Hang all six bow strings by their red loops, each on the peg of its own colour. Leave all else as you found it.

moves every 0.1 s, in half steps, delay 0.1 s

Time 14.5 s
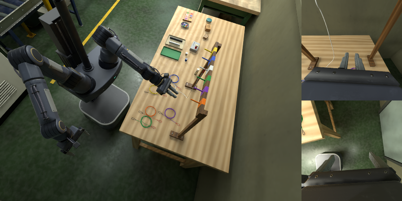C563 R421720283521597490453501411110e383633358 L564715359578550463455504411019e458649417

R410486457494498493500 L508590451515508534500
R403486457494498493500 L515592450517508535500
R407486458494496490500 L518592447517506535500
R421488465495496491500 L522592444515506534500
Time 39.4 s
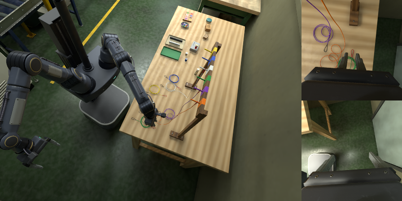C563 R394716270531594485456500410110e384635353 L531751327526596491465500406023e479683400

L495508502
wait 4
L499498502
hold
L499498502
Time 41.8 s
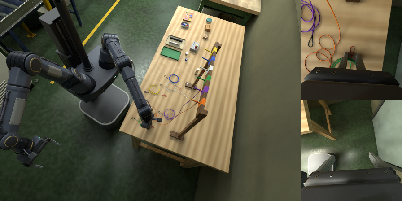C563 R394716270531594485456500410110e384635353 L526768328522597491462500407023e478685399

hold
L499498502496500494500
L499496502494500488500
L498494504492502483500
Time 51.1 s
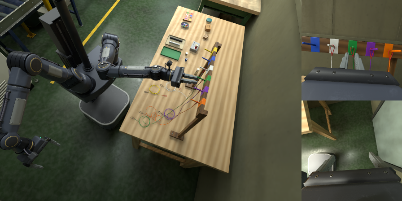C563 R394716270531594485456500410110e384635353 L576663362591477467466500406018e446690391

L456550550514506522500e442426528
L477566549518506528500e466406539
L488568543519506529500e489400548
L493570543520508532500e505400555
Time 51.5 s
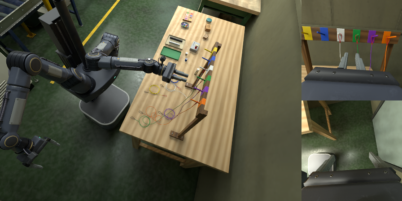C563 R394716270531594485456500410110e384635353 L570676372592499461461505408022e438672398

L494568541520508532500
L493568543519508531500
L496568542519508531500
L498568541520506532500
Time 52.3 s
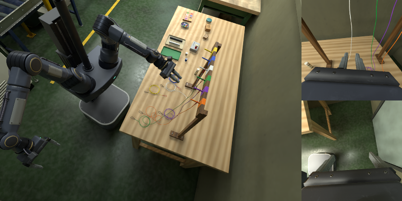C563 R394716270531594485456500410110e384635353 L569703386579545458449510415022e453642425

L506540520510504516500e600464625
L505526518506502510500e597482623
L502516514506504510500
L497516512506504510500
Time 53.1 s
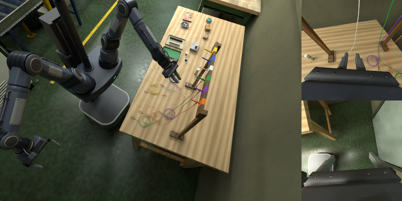C563 R393716270531594485456500410110e384635353 L571715393566565462443510419022e485637463

L517562535516506527500
L518566533518508528500
L520564534519510529500
L521566534520510532500
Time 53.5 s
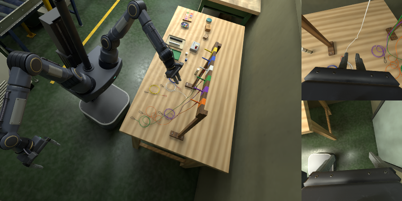C563 R394716270531594485456500410110e384635353 L575729400549582469437508423022e499646469

L524564533519508531500
L527564532519508529500
L527562532519508529500
L527562532519506529500
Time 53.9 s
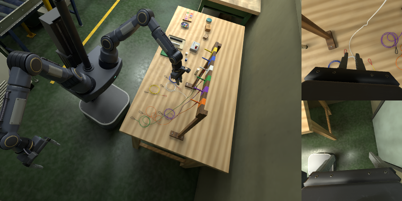C563 R394716270531594485456500410110e384635353 L580741406529593478431504427022e508655469

L526556530519506526500
L519544525515506520500
L512528517509504513500
L505512509504500506500
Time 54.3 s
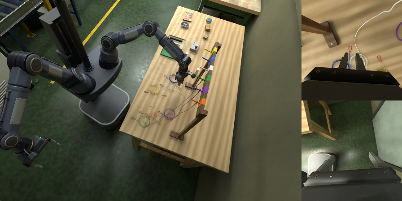C563 R394716270531594485456500410110e384635353 L586753412510599489428500431022e519671463

hold
hold
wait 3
L500498500
hold
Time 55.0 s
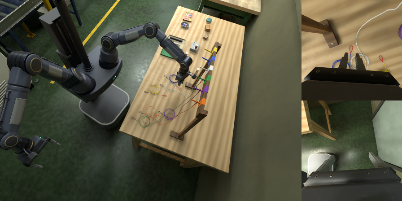C563 R394716270531594485456500410110e384635353 L586753412509599490428500431022e520672462

hold
hold
L497518507497500496490
L494538513496502494500
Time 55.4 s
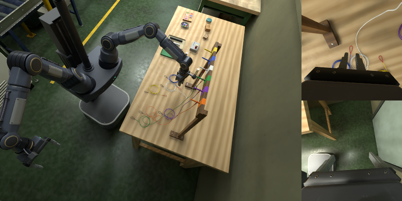C563 R394716270531594485456500410110e384635353 L586754412510599489428500431022e520672462

L492552516494502493500
L493556514494500495500
L494548513495500496500
L497532505
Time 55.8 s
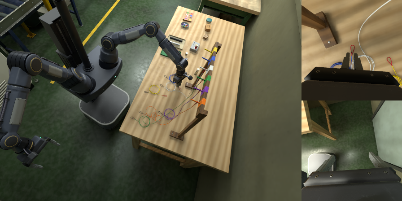C563 R394715270531594485456500410110e384635353 L585766415514598485427500431012e521673466

L498516504
L499504502
hold
L499500502500500500487
hold
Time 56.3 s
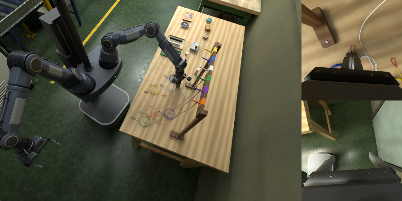C563 R394716270531594485456500410110e384635353 L584768415514598485427500431012e521674466

hold
hold
hold
hold
hold
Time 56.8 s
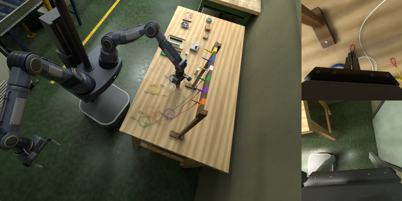C563 R394716270531594485456500410110e384635353 L584768415514598485427500431001e521674466

hold
L494468504497498496500
L487432505495496491500
L480404500490494484500
L477394493485490480500
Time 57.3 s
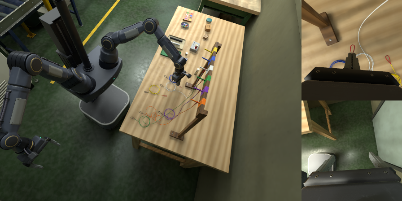C563 R394715270531594485456500410110e384635353 L582756415521596482429502429001e515664470

L479396488482488476500
L480398486481488471500
L480402486481488471500
L481402484481486471500
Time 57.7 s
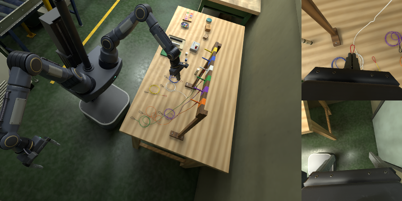C563 R394716270531594485456500410110e384635353 L578734412542586472437506423001e501647475

R499498502 L485400484481486471500
L485396484481488471500
L490396484481488474500e441464508
L493388481481486471500e442468506
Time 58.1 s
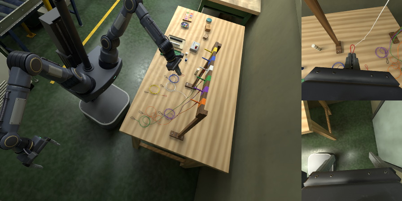C563 R394715270531594485456500410110e384635353 L575712408562571466446507416001e486637476

L500390482481486471500
L503388479481488471500
L508384479481488474500
L510384478481486474500
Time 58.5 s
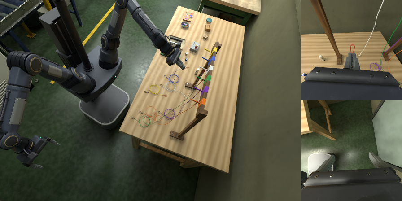C563 R394716270531594485456500410110e384635353 L576688404578551464456505411001e476633476

L515384478481486474500
L517388477483488474500
L517406482487490481500
L511428485490494484500
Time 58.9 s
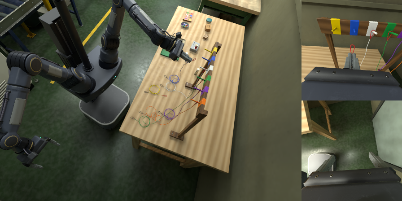C563 R394716270531594485456500410110e384635353 L579665399589532466464501407001e473632474

L507458494494496490500
hold
hold
hold
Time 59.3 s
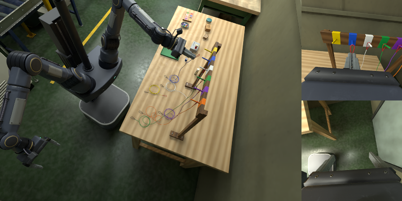C563 R394716270531594485456500410110e384635353 L580660397590528467466500406001e473632473

hold
hold
L497500505
hold
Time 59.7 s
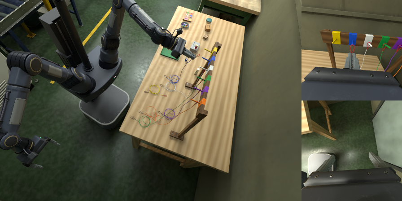C563 R394716270531594485456500410110e384635353 L580660398590528467466500406001e473632473

hold
hold
hold
hold
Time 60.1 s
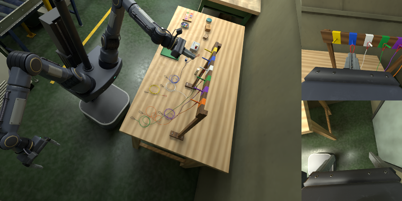C563 R394716270531594485456500410110e384635353 L580660398590528467466500406001e473631473

hold
hold
hold
hold
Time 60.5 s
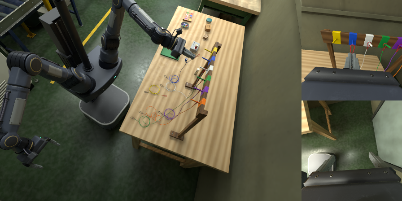C563 R394716270531594485456500410110e384635353 L580660398590528467466500406001e473631473

hold
hold
hold
hold
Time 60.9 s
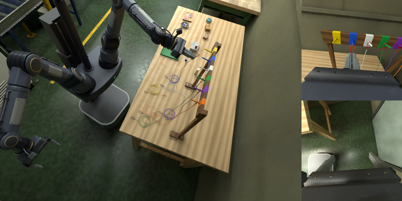C563 R394716270531594485456500410110e384635353 L580660398590528467466500406001e473631473

hold
hold
L512500497
L527500490
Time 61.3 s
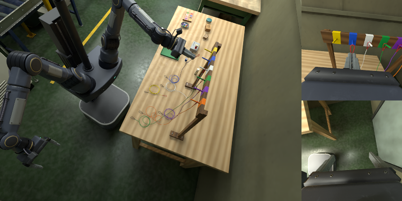C563 R393715270531594485456500410110e384635353 L581660397590528467466500406001e474632472

L532504489501502498500
L528504491
L530504492500500500500
L532504489
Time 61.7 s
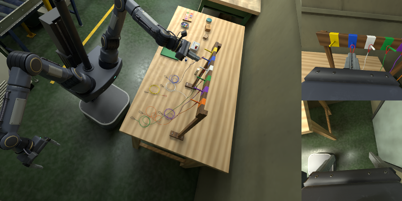C563 R394716270531594485456500410110e384635353 L588661395590527467465500406001e478633467

L531508490
L523510493500500500518
L512506499
L502500501
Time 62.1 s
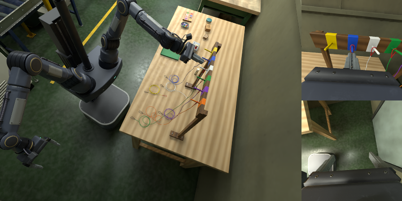C563 R394716270531594485456500410110e384635353 L593663393590528467466500406001e482635463

hold
hold
hold
hold
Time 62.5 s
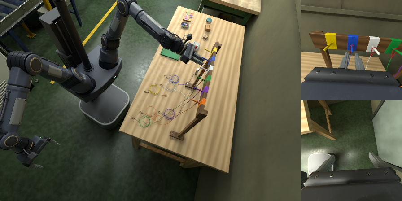C563 R394716270531594485456500410110e384635353 L593663392590528467466500406019e482635463

hold
hold
hold
hold
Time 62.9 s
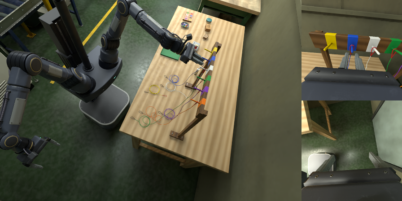C563 R394716270531594485456500410110e384635353 L593663393590528467466500406019e482635463

hold
hold
hold
hold
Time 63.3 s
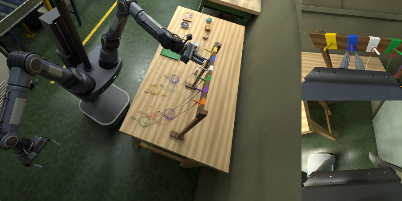C563 R394716270531594485456500410110e384635353 L593663393590528467466500406019e482635463

hold
L469502514
L438510524501500503500
L427536523502498514500
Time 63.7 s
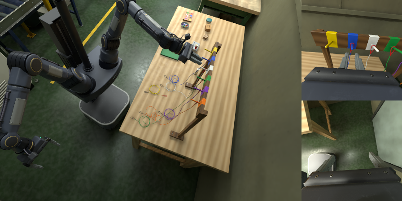C563 R394716270531594485456500410110e384635353 L589663394590528467465500406019e480634465

L438570515506496525500
L451592506510494531500
L462600500510494536500
L466602497509494537500
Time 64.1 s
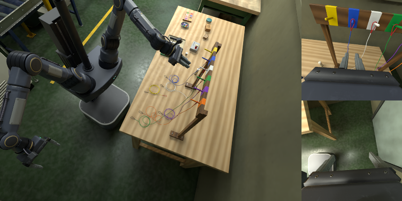C563 R394716270531594485456500410110e384635353 L576681396583548472469499405019e476633469

L467602500509494537500
L465600499508494535500
L465600499508494535500
L465600499510496536500
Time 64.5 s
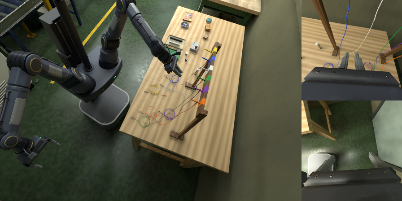C563 R394716270531594485456500410110e384635353 L569701395570568479473497404019e480634465

L465596499510496536500
L463596498508494535500
L463596498508494535500
L465594499510494536500
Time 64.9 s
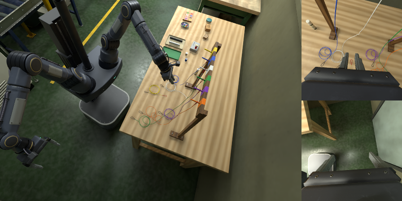C563 R393716270531594485456500410110e384635353 L561725394548587487479497402019e489640458

L463594498509494537500
L462596500507494537500
L462592500508496535500
L470576499507496528500
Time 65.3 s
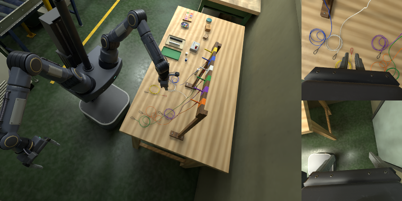C563 R394716270531594485456500410110e384635353 L553746393524597495483499401019e499649451

L478556501506496520500
L487528500503498512500
L495508502
hold
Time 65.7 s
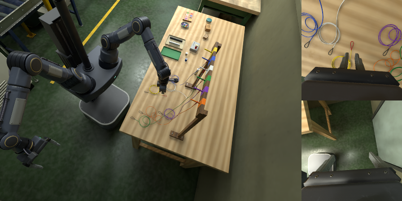C563 R394716270531594485456500410110e384635353 L550753393514599498485500401019e502654448

hold
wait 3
L502496501
hold
hold
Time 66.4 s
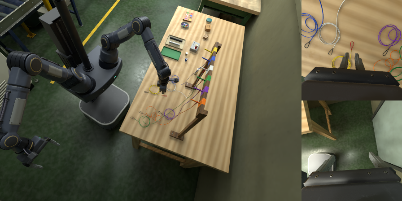C563 R394716270531594485456500410110e384635353 L550753393514599498485500401019e502654448

hold
L499520502
L497542501
L498558504e519526487
L499558502e521528488
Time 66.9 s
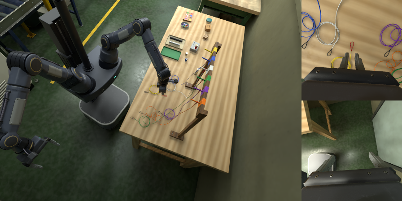C563 R394716270531594485456500410110e384635353 L550759393514599498485500401019e505657446

L499548502
L499534502
L499516502
hold
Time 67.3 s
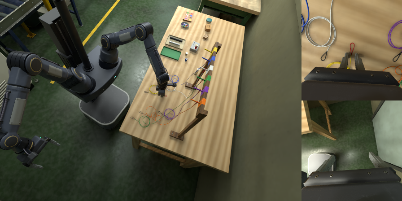C563 R394716270531594485456500410110e384635353 L550768393514599498485500401019e507660444

hold
L498502504500500500481
hold
hold
hold
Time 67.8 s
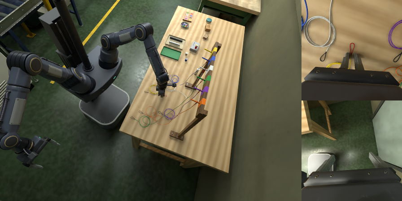C563 R393716270531594485456500410110e384635353 L550768393514599498485500401002e507660444

L498502504
hold
hold
hold
L495470506498500495500
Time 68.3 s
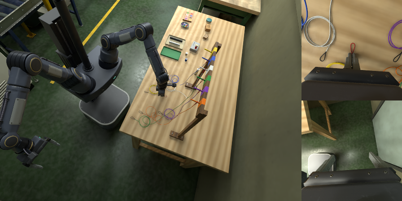C563 R394716270531594485456500410110e384635353 L550768393514599498485500401001e507660444

L493434510496500489500
L500404513494502480500
L513402519493504472500
L526404521491504467500
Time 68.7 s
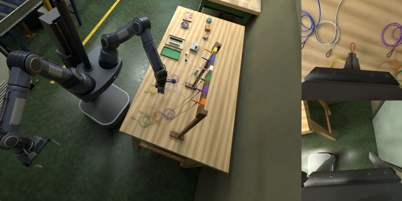C563 R393716270531594485456500410110e384635353 L550754395525597494484499401001e497648450

L532416522492504465500
L534420521490504464500
L534420522490504464500
L534416522491504463500
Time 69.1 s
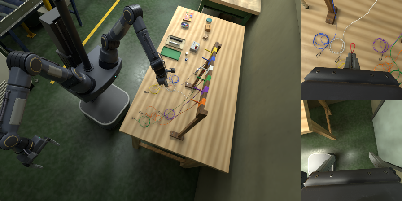C563 R394716270531594485456500410110e384635353 L557736399549586487480496402001e486639457

L534416521491504463500
L534416521490504464500e460480528
L536412522490504464500
L538410522492504465500
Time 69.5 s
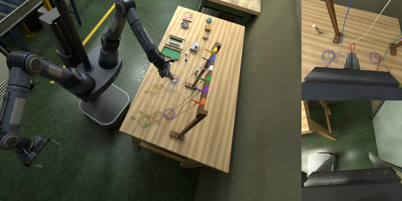C563 R393716270531594485456500410110e384635353 L564717403570569479476496403001e477633463

L536406522493504463500
L538404522491504463500
L539400521490506464500
L542396520490506464500
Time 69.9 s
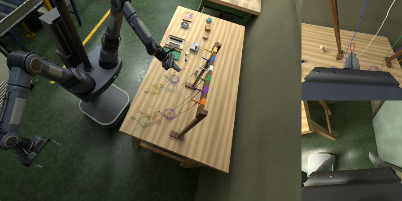C563 R393716270531594485456500410110e384635353 L573697408584547473471497404001e471631469

L544392523491504463500
L543390522491504463500
L542390520490504464500
L534408516492504470500
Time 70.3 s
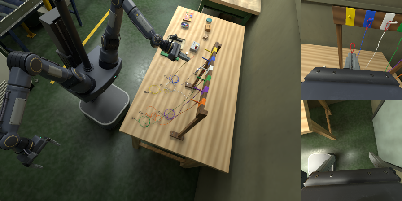C563 R394716270531594485456500410110e384635353 L582674412592521468467499406001e472631477

L524430514493502477500
L512460508495502487500
L503486504
L499496502501500498500
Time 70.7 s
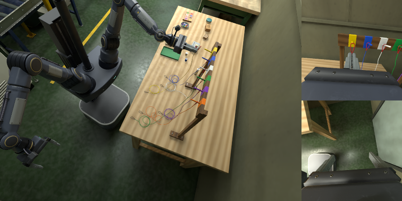C563 R394716270531594485456500410110e384635353 L587662414594507465465500406001e473632479

hold
hold
hold
hold
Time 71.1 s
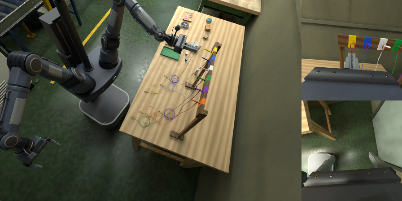C563 R394716270531594485456500410110e384635353 L587662414594507466465500406001e473632479

L498500504
hold
hold
hold
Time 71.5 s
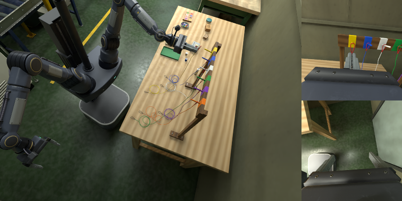C563 R394716270531594485456500410110e384635353 L587662414594507466465500406001e473632479

hold
hold
hold
hold
